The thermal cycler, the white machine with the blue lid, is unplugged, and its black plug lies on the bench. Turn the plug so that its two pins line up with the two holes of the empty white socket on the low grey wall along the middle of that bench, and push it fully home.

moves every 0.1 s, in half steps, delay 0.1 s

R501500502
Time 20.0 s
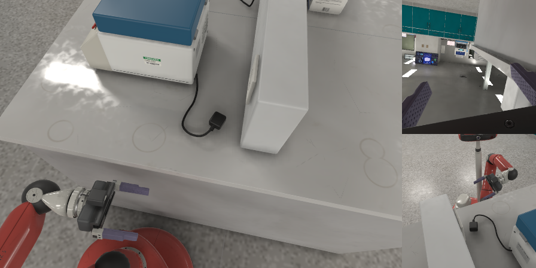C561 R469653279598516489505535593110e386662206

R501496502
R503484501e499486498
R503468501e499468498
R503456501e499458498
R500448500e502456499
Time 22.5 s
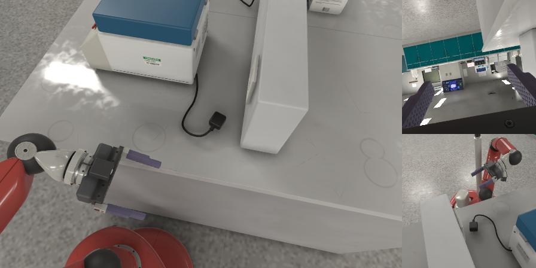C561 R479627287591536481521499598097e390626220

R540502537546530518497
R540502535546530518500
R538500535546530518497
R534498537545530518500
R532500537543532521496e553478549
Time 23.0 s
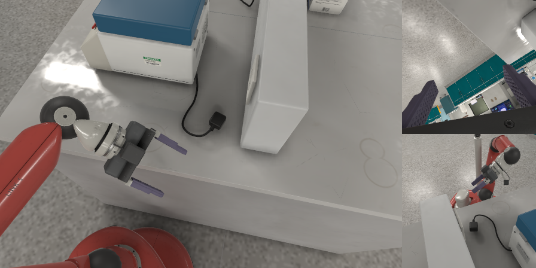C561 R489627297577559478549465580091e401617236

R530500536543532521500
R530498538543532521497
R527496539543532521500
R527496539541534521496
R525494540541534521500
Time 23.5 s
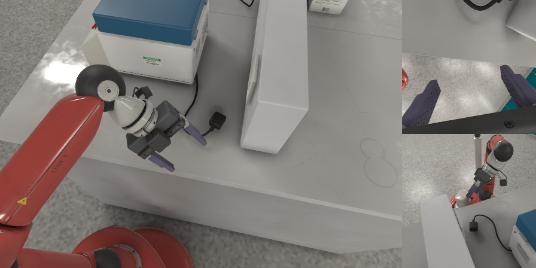C561 R497626307558581486577453543080e417612247

R525494542541536521497
R523492541541536520500
R523492543541536520496
R523490541541536520500
R523488543541536521497
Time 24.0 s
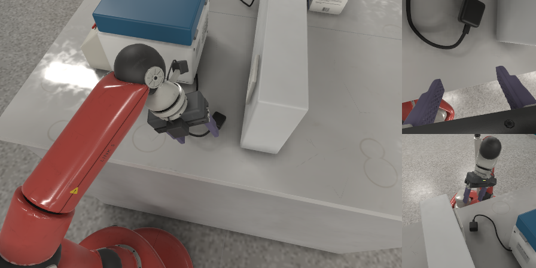C561 R503624318538592503592462497073e433611254

R523488543540536522500
R523488543537536521500
R522488539534534520500
R518488534530530519496
R514490527524524515500
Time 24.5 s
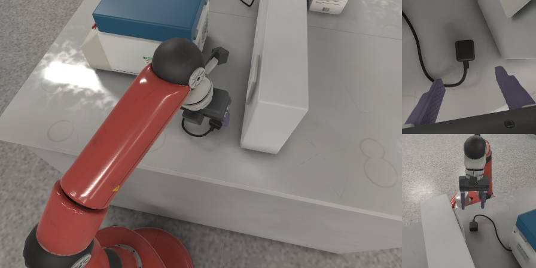C561 R509621329524594525590488457066e445612258

R509494520517516511500
R503496509511508507500
R501498504
R498498501500500500500
hold
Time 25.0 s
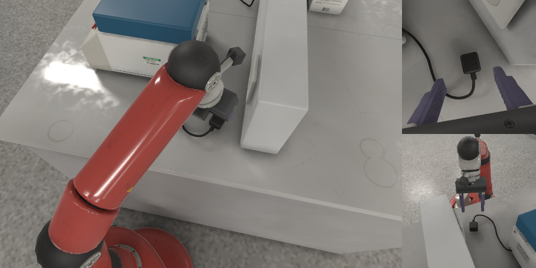C561 R511620333520592533585500448066e449612260

hold
hold
hold
R497498499
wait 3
R503520503
R507542508500500500496
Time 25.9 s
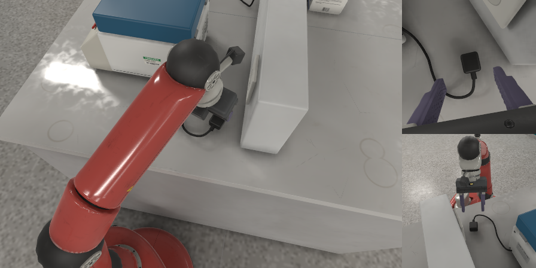C561 R511620333520592532585500448066e449612260

R510556511498500501500
R511558513499500503497
R509554514
R508548512500500500497
R506538511
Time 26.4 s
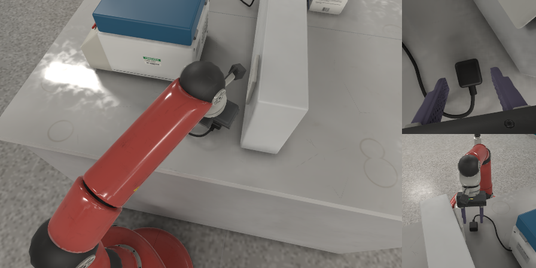C561 R514635336519593531585500448056e447612259

R505530509500500500490
R502516506
R501506502
hold
hold
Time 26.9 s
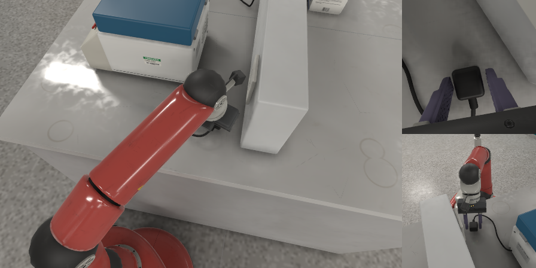C561 R515641338519593531585500448046e447612259

R498498501500500500460
R498498501500500500460
R497498499500498500464
hold
hold
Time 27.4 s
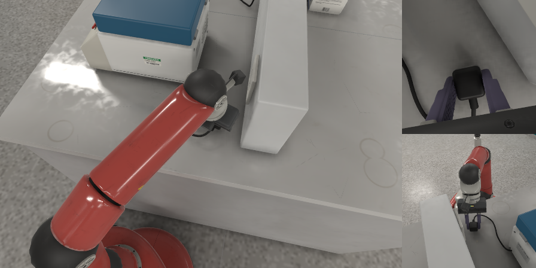C561 R515641338518593531586500448035e447612259

hold
R498480501500506489500
R496462501502512480500
R495458504507520472500
R497466503511526466500
R499470503516528462500
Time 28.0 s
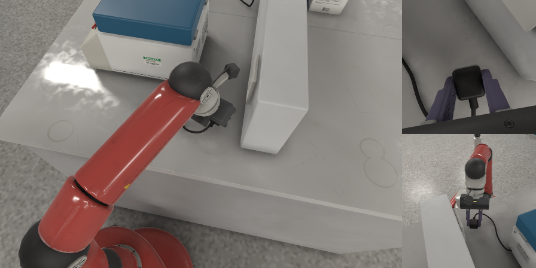C561 R515635338532589531580491441035e443611257

R501470502518530460500
R503472501520532459500e436500482
R500474500520532461500e439502490
R499474498520532461500
R500472500520532459500
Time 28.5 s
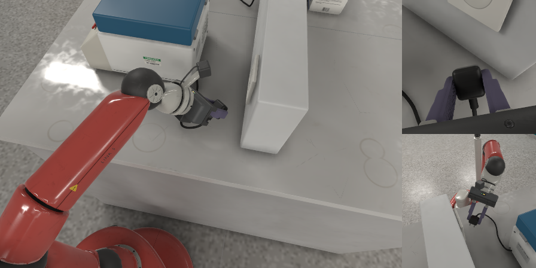C561 R515628339569566529555479419035e427611252

R499472498518532460500
R499472498518532460500
R497472497520532459500
R496472495520534461500e500500523
R496472495518534462500e521498524
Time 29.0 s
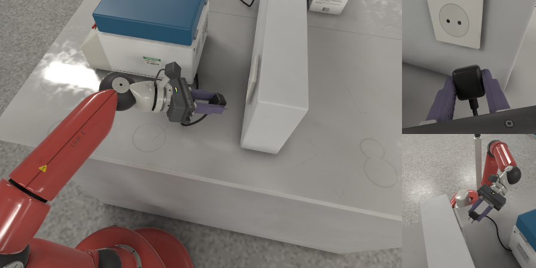C561 R514621338594532514521480404035e419612254

R496474495518532462500
R496474495517528464500
R495474493516524467500e644502505
R497478492514520474500e629508512
R497488497512516479500
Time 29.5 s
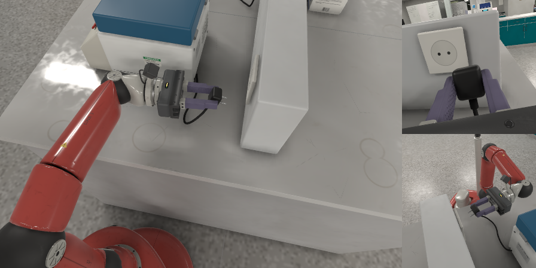C561 R513614337599499490490494401035e438611258

R497494499
hold
hold
hold
hold
hold
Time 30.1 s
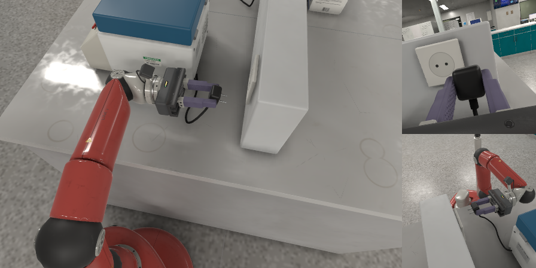C561 R512612337598491483483500402035e449612261

hold
R501500497
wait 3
R515492518501502491500
R528486539498502484500
R539488550497502480500
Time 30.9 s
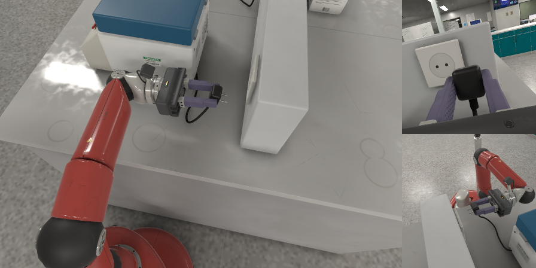C561 R513611338598489482482500402035e452613262

R536488547496502478500
R535490534497502484500
R532492518499500490500e533518520
R523494505500500494500
R514498497
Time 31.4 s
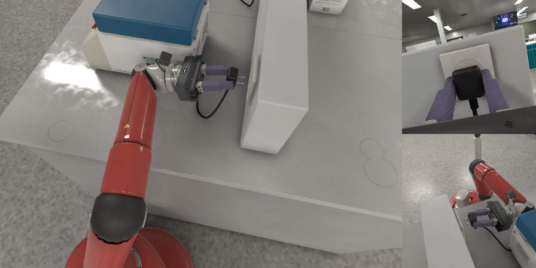C561 R523609349595474481481500402035e466619273

R509498497
R509498497
R511498496
R513498495
hold
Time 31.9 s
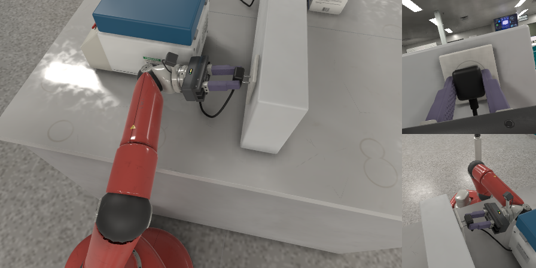C561 R526609348594473481480500402035e467620273

hold
hold
R516500497
R525500493
R533500493501498502500
R532498493
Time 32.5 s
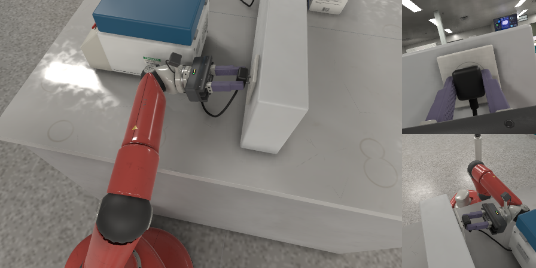C561 R529608348594473481480501402035e468620272

R537498491
R542496492501500502500
R547496490
R551496488
R549496489501500502500
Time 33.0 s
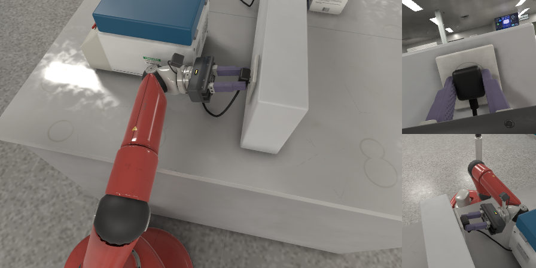C561 R530608348595473482481500402035e468620271

R541496490
R530496494
R518498496
R508500497500502500500
R499500498
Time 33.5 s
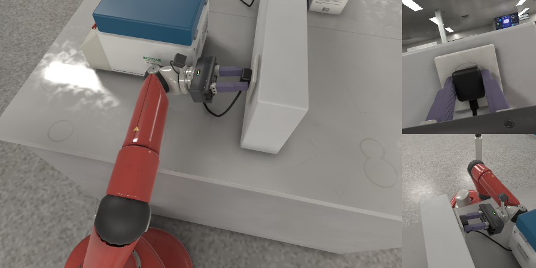C561 R531608347595474482481500402035e468620271

R496500499500500500500
R492502501
R490502501
hold
hold
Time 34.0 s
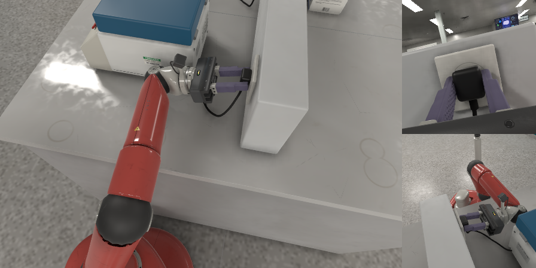C561 R531609347594473482481500402035e467620272

R490502501501500502517
hold
R490500501
R501498497e509504501
R490498497500500500509
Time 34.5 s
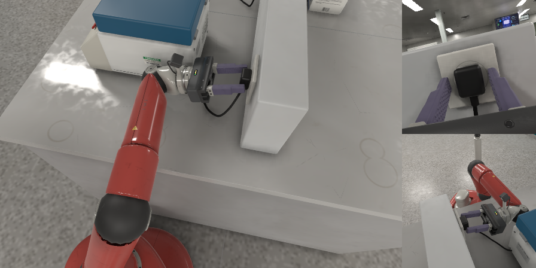C561 R529609348595473482481500402052e467620272

R464498500501500502500
R446494496501494508506
R448492484502488516500
R458488472502484525500e438468443
R468488469502482529500e416468436
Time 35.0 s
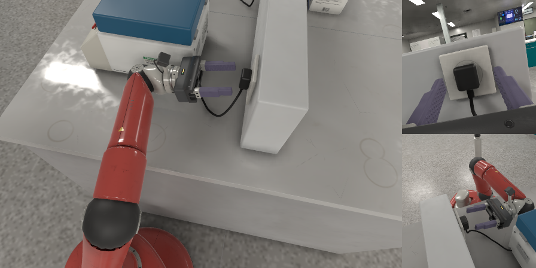C561 R520608347597479486485499401067e461617268

R477488470499482528505e373470447
R479494478500484523500e331480477
R481500488501486521500e337496502
R483498487502488518500e374508504
R485490480503486520500e416510489
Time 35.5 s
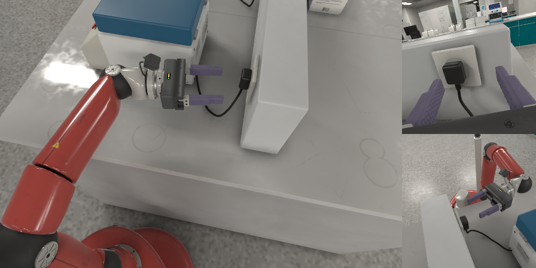C561 R514607341600501500500498400072e427611258

R483488476501486521503
R486492479500488519500
R491496486501492515500
hold
R499498498501498502500
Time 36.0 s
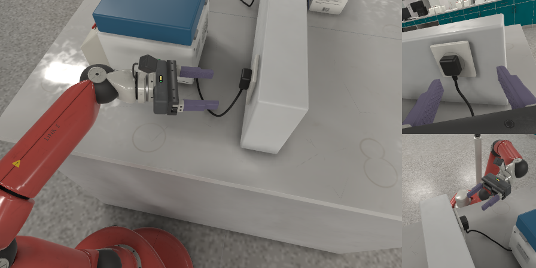C561 R510605336598517511511500401075e413613254

hold
hold
R502500499
hold
hold
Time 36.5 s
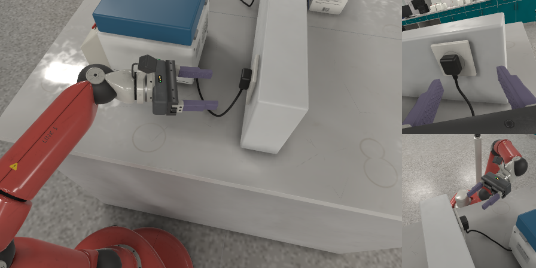C561 R510605336598518512512500401075e413613254

hold
hold
hold
hold
hold
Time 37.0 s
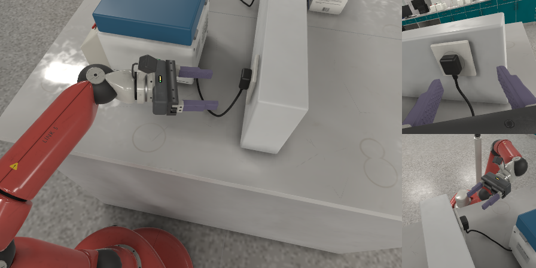C561 R510605336598518512512500401075e413613254

done
